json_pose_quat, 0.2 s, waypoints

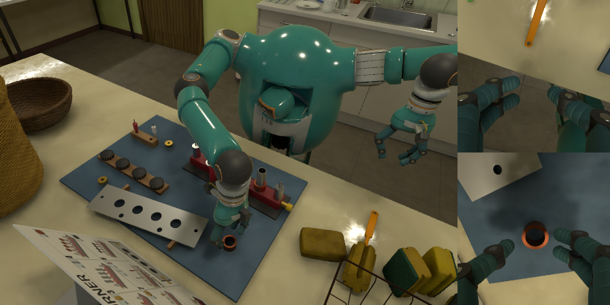R 600 -38 59, 1 -1 -100, -92 40 -1, 45, tips 0 -31 145, 12 31 147, -12 30 147. L 319 314 190, 0 0 -100, 3 -100 0, 32, tips 0 25 145, 12 -24 147, -12 -24 147. Base. Camera 970 66 683, -71 -21 -67, -31 95 2
{"right": {"position": [0.600, -0.038, 0.059], "rotation": [0.003, -0.549, 0.836, -0.007], "gripper": 0.045, "thumb": [0.000, -0.031, 0.145], "index": [0.012, 0.031, 0.147], "middle": [-0.012, 0.030, 0.147]}, "left": {"position": [0.319, 0.314, 0.190], "rotation": [0.000, -1.000, -0.016, -0.001], "gripper": 0.032, "thumb": [0.000, 0.025, 0.145], "index": [0.012, -0.024, 0.147], "middle": [-0.012, -0.024, 0.147]}, "base": [0.000, 0.000, 0.000]}

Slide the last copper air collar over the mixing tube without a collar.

{"right": {"position": [0.600, -0.037, 0.038], "thumb": [0.000, -0.032, 0.145], "middle": [-0.012, 0.031, 0.147]}}
